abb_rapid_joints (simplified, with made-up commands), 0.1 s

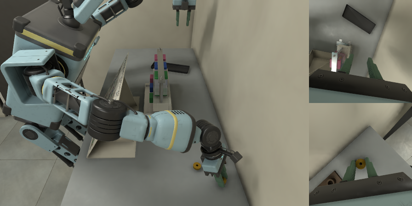R joints 120 43 -115 59 -97 53 -127, 697 -462 18, 37 -20 -91, -49 -87 -1, 28. L joints 148 26 -102 55 111 -106 120, 608 251 342, 0 0 -100, 100 0 0, 41. Torso joints 393. Base. Camera 459 -901 690, 0 80 -60, 100 0 0
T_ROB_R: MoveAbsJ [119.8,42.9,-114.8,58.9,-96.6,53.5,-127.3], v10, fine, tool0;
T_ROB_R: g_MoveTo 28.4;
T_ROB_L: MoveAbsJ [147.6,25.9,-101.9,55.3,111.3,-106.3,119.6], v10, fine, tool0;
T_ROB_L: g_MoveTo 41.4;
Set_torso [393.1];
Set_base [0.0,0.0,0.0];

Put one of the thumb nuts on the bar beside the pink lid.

T_ROB_R: MoveAbsJ [121.7,44.0,-114.7,61.7,-97.0,54.8,-127.4], v150, fine, tool0;
T_ROB_R: g_MoveTo 18.7;
T_ROB_L: MoveAbsJ [147.7,26.0,-101.9,55.5,111.4,-106.3,119.7], v10, fine, tool0;
Set_base [0.0,-0.1,0.0];
